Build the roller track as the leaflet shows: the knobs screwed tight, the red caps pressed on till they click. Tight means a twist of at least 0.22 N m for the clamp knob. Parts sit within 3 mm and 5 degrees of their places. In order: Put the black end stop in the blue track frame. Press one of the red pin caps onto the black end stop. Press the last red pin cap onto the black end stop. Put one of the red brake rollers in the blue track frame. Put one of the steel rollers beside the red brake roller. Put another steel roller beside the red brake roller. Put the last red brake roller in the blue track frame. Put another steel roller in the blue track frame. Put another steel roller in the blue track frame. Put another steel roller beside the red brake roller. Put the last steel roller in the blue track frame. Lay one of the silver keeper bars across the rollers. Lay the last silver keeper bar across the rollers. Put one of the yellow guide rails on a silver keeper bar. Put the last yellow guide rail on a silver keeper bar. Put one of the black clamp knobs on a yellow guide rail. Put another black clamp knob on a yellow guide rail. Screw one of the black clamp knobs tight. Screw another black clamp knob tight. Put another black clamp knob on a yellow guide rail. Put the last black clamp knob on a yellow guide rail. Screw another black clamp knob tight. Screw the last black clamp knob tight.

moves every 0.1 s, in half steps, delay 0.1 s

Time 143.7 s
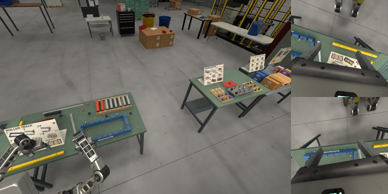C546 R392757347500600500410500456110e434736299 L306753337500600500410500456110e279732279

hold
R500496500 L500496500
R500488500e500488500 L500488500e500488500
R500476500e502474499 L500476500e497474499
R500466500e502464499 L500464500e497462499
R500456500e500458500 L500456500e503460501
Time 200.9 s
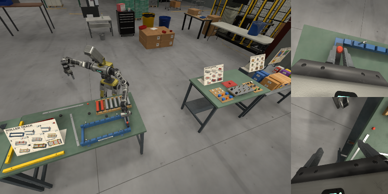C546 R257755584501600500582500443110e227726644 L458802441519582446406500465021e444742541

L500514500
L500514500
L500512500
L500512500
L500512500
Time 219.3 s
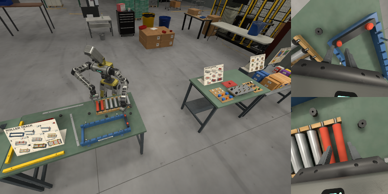C546 R347806515512593464405500468050e287724572 L447795469500600499458499409034e444734541

R502542499
R502556499
R502560499
R500556500e507544490
R500548500e499544494
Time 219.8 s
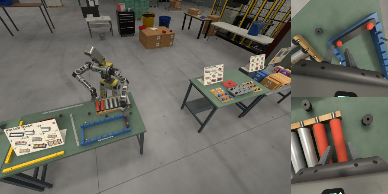C546 R348820515512593464405500468050e290733569 L447795469500600499458499409034e444734541

R500534500e500534496
R500522500
R500510500
hold
R500500500
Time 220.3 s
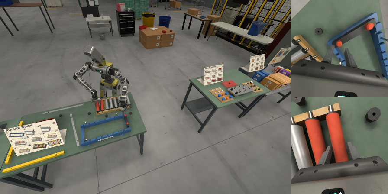C546 R348826515512593464405500468050e290738569 L447795469500600499458499409034e444734541

R500500500500500500460
R500500500500500500460
R500500500500500500460
R500500500500500500490
R500500500500500500490
R500500500500500500490
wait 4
R500484500
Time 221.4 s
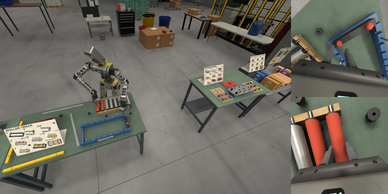C546 R348826515512593464405500468037e290738569 L447795469500600499458499409034e444734541

R500466500
R502446499
R501438502
R500444500
R499458498
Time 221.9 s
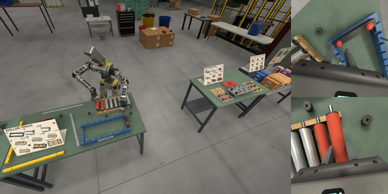C546 R348813515512593464405500468037e287730570 L447795469500600499458499409034e444734541

R500476500
hold
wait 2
B500500501
B500500506
B499500512
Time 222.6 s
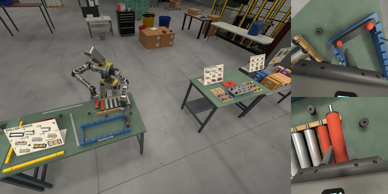C546 R348810515512593464405500468037e287729570 L448795469500600499459499409034e444734542

B499500519
B499500525
R502498499 L503500501 B500500532
B500500538
B499500543
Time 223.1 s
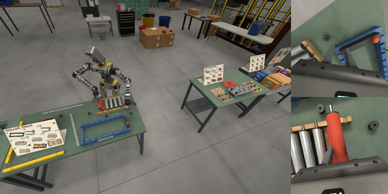C546 R360810514515593466409500459037e295729563 L463795479500600499468499405034e454734552

R501498502 L501500502 B498500548
B499500553
R501498502 B499500558
L500500500 B499500563
B498500567
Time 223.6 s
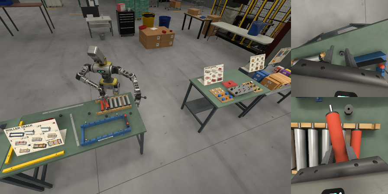C546 R384810518522593470419500442037e312729552 L493795505500600499487499401034e470734576

R501496502 B498500571
L501500502 B498500574
B499500576
B499500578
R500498500 B498499580
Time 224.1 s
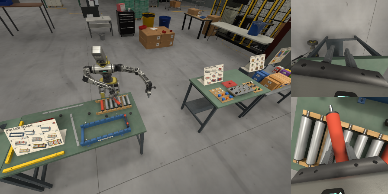C546 R416810532530593477439500421037e338729544 L525795550500600499516499401034e482734612

B498499582
B498500583
B498500583
B498500582
B499500582
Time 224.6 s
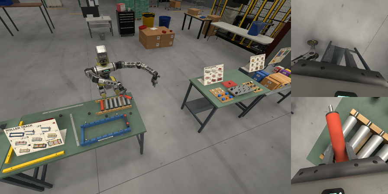C546 R446810557535593487467500406037e367729544 L543795608500600499546499411034e483734654

B499500581
B498500579
B498500576
L498498501 B498500573
B499500570
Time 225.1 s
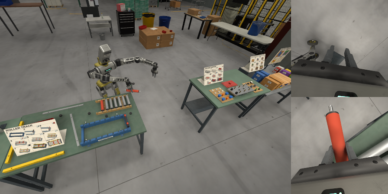C546 R464810586537593498494500400037e389729550 L543795662500600499569499428034e475734685

B499500567
B499500563
B498500559
B498500554
L499500498 B499500549
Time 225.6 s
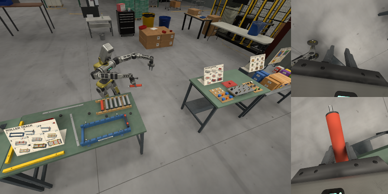C546 R473810616537593507519500402037e410729562 L530795709501600500585499447034e458734714

R499498498 L501500497 B499500543
B499500537
B500500531
B500500526
L501500497 B499500519
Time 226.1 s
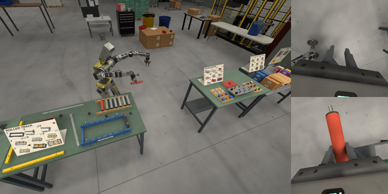C546 R475810635535593513535500406037e421729572 L517795736501600500592499461034e445734730

R499496498 B499500513
L501498497 B500500506
R501498497
hold
L498500501
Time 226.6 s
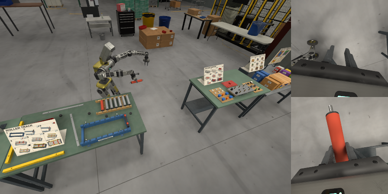C546 R475810640535593515539500408037e424729574 L513795742501600500594499465034e441734733

hold
hold
hold
R494488476500506500500
R487480451500512500500
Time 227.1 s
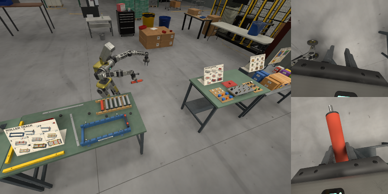C546 R475810639535593514538500408037e424729574 L513795742501600500594499465034e441734733

R483470427500516500500
R477466414500520500500
R475462404500522500500
R475462399500524500500e458458429
R475464398498524501500e454462431
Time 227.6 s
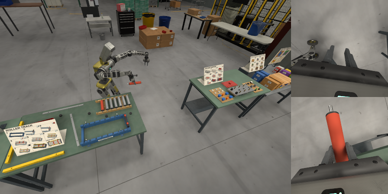C546 R469801614538592507518500402037e415717554 L513795742501600500594499465034e441734733

R474468396499524503500e451470432
R473478394501526502500
R473486394500526500500
R472494392498526501500
R472496392498526501500e441516430
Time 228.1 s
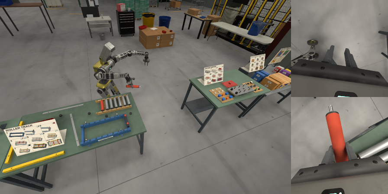C546 R462795587538593499497500400037e403713539 L513795742501600500594499465034e441734733

R473498394500526500500e436528430
R472500392500524500500e432534434
R472500392500524500500e431536443
R471498395500526500500e428542446
R472498392498526501500
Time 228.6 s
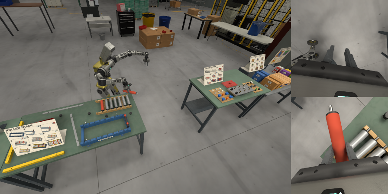C546 R454796557536593490473501404037e384720520 L513795742501600500594499465034e441734733

R472498392498526501500
R473498394500526500500e433538471
R471498395500526500500e435536476
R472498392498526501500
R473496394498524501500
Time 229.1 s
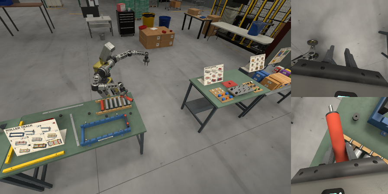C546 R447796527532593482450500414037e365730510 L513795742501600500594499465034e441734733

R471498395500524500500
R470498393499526498500
R470498393499526498500
R471498395498526501500
R471498395498526501500e485502500
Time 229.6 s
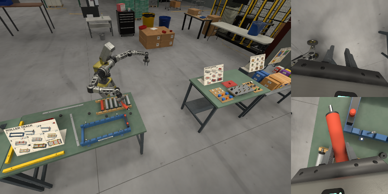C546 R438796494526593474428500430037e352736508 L513795742501600500594499465034e441734733

R474498396500526500500e494498501
R473500394499526498500
R471504395498524501500
R469504395498524501500
R473504398497526499500
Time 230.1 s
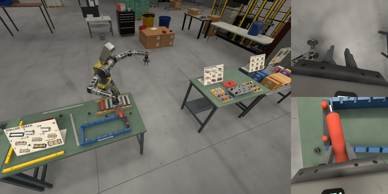C546 R430797467519593469415500447037e352737508 L513795742501600500594499465034e441735733

R476510406497524499500
R479518417500520500500
R484528439500514500500
R492536462497508499500
R497538484498504501500
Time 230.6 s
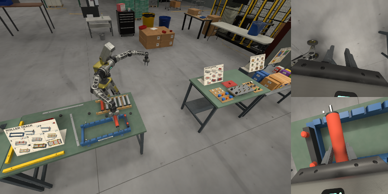C546 R424803445513593466407500464037e361738508 L513795742501600500594499465034e441734733

R501534497
R501522502
R500508500
hold
R501498502
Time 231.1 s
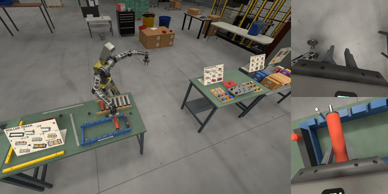C546 R424810444513593465406500466037e364742509 L513795742501600500594499465034e441734733

hold
hold
hold
R501508502
R503520501
R503528503
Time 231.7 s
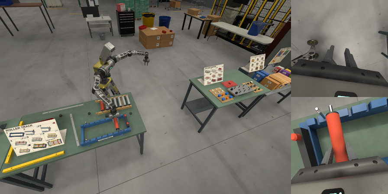C546 R424811444513593465406500465037e364742509 L513795742501600500594499465034e441734733

R503530503
R501528502
R500524500
R500520500
R500514500
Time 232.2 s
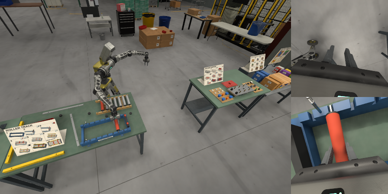C546 R425820444513593465406500465037e368746510 L513795742501600500594499465034e441735733

R501506502
hold
hold
R500502500502500499514
R500502500502500499510
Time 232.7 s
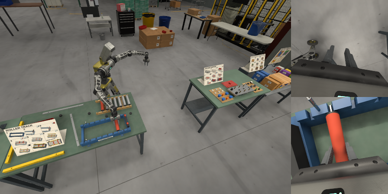C546 R425821444513593465406500465037e368746510 L513795742501600500594499465034e441734733

hold
hold
hold
hold
hold
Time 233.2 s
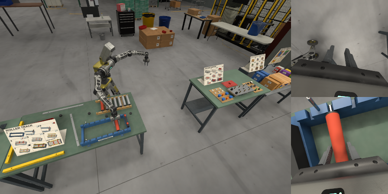C546 R425821444513593465406500465047e368746510 L513795742501600500594499465034e441735733

hold
R500480500
R501458502
R501442513
R504434524500500500503
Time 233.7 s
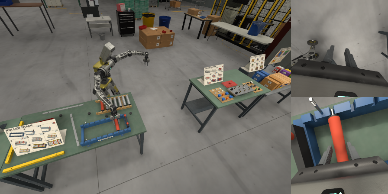C546 R425813445513593465406500465047e364743509 L513795742501600500594499465034e441735733

R510434544
R514440562
R517450578
R518460590
R521472598e485486500
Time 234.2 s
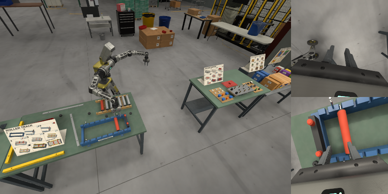C546 R429798464514593465406500465050e355738508 L513795742501600500594499465034e441735733

R523484601501502502500
R523494603
R523500603
R522502604502502499500
R522502604
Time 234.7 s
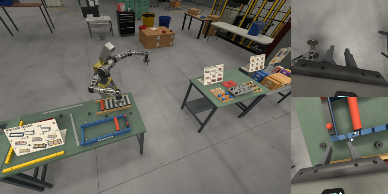C546 R435795492513593464406500467050e357735508 L513795742501600500594499465034e441734733

R524502605e543482508
R524502605e551478511
R522502604e554480513
R521504602501502502500
R523510601
